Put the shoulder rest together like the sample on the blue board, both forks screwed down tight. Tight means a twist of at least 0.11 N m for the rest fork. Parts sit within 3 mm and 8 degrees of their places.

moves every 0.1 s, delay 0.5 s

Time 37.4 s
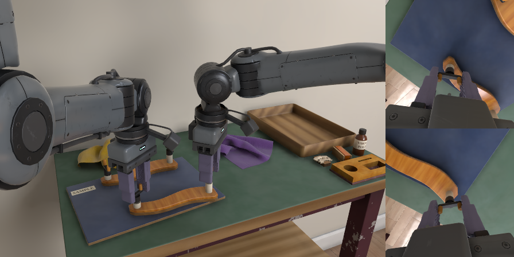C524 R509598419499600503550498586039e586521379 L470601404500600500567500574039e454523318

R499502499500546500500 L501501500500554500500
R499502499500546500500 L501501500500554500500
R499502499500546501500 L501501501500554500500
R499502499500546501500 L501501501500554500500
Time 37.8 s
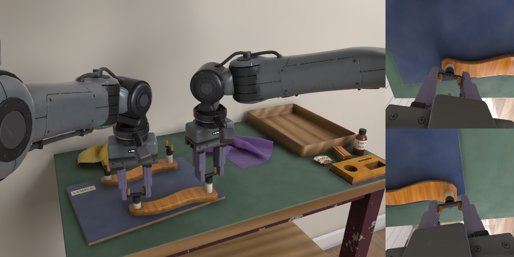C524 R509598419501600502594498534039e584522374 L470601404500600500600500500039e448523321

R499502499500547500500 L501501500500554500500
R499502499500546500500 L501501500500554500500
R499502499500546501500 L501501500500554500500
R500502499500546501500e488500491 L501501500500554500500
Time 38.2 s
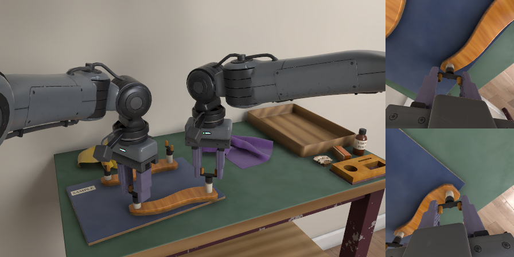C524 R509598419503600501594498466039e581522371 L470601404500600500568500426039e439521329

R500502499500546500500 L501501500500554500500
R500502499500546500500 L501501500500554500500
R500502499500546501500 L501501500500554500500
R500502499500547500500 L501501499500554500500
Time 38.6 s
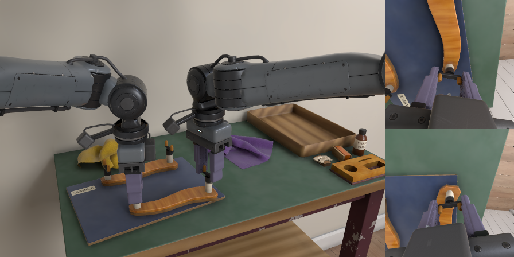C524 R509598419503600499550498413039e576522368 L469601404500600500491500400039e428516340

R500502499500547500500 L501501499500554500500
R500502498500545500516e477495485 L500501499500553500516
R500502498500530500500 L500501499500535500500
R500502498500512500500 L500501500500513500500
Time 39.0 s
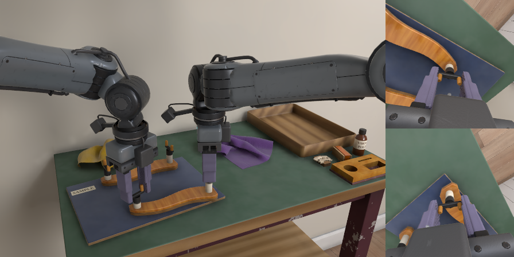C524 R509598419501600498483498402039e570522364 L470601404500600500420500440039e420510350

hold
hold
hold
R500500501500499500500 L501500501500498500500
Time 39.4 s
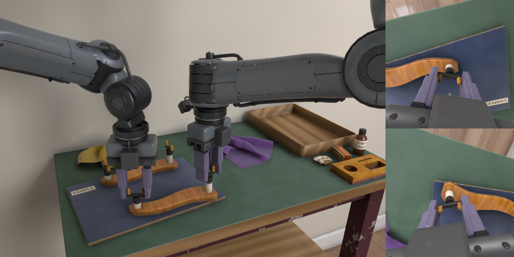C524 R509598419500600497426498433039e561521360 L470601404500600500401500514039e416504358

R500500501501480501500 L501500500500480500500
R500500500501456501500 L500500500500456500500
R502500499500444501500 L500500499500444500500
R501500500500442501500 L500500500500442500500e514518476
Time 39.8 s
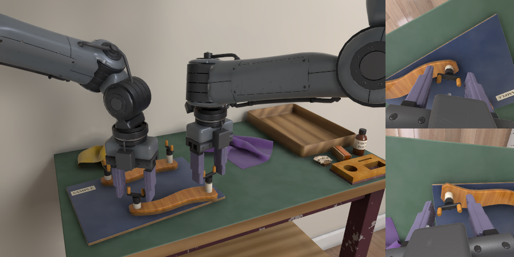C524 R509599418500600497422498437055e561521359 L470601403500600500402500519055e416504358

R499499500500442501500 L500500501500442500500
R500500500500443501500 L500500500500442501500
R500500500500443502500 L500500500500442501500
R500500500500442502500 L500500500500441500500
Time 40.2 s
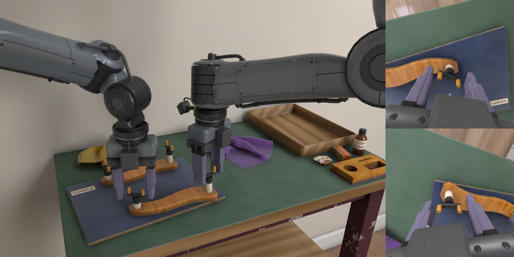C524 R509599419500600498457498410055e568522362 L470601403501600500403500476055e418508352

R500500499500442501500 L500500500500442500500
R500500501500442501500 L500500500500442500500
R500500500500442501500 L501500500500442500500
R500500500500442501500 L500500500500442501500
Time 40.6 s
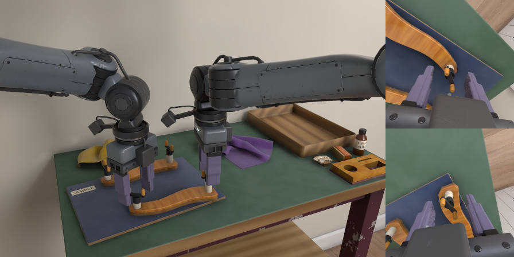C524 R509598419501600498543498410055e577522366 L470601404500600500458500409055e426515342

R499500500500442501500 L500500501500442501500
R500500500500442501500e504500515 L500500500501442500500
R500500500500442501500 L500500500501442500500
R500500500500443501500 L500500500500443501500
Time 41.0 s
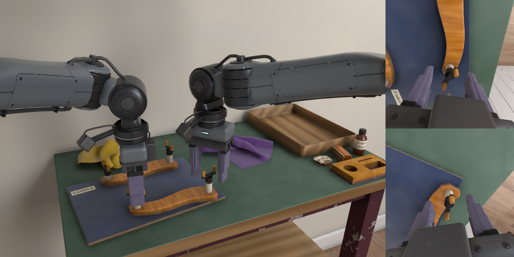C524 R509598419500600499597499477055e581522369 L470601404501600500545499411055e437520331

R500500499500443500500 L500500501500443501500
R500500500500442500500 L500500500500442500500
R500500500500442500500 L500499501501442500500
R500500500500442500500 L500499501501443501500
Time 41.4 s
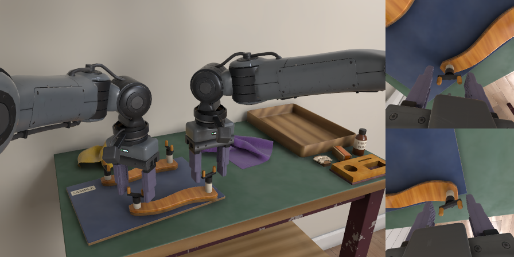C524 R509598419500600500578500562055e584522376 L470601403500600500598500480055e447523322

R500500500499442500500 L500500500500443501500
R499499500499443500500 L500500500500442500500
R500500500500443500500 L500500500500442500500
R501500500500442500500 L499501500500442501500
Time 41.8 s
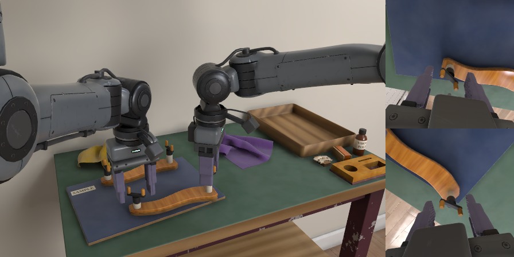C524 R509598419500600500501500600055e584521386 L470601403501600499577500564055e455523318

R501500500500442500500 L500500501500442501500
R500500500500442500500 L500499500500442500500e516499506
R500500500500442500500 L500500500500442500500
R499500500499444500478 L499501500500444501478
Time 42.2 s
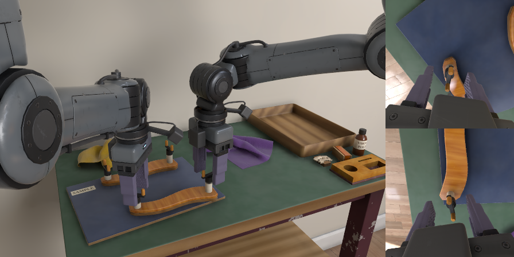C524 R509598418500600500423500563055e584518402 L470601404501600500499500600055e461523317

R500500501499462500500 L500500500500462501500
R500500500500484500500 L500500499500484500500
hold
L500500500
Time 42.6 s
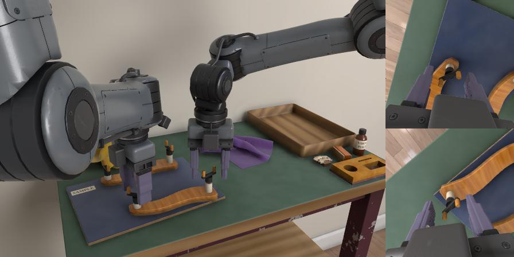C524 R509598418500600500402500479055e584512418 L470601404501600500421501561055e469522320

hold
hold
L500500500500500500490
R500500500500500500490
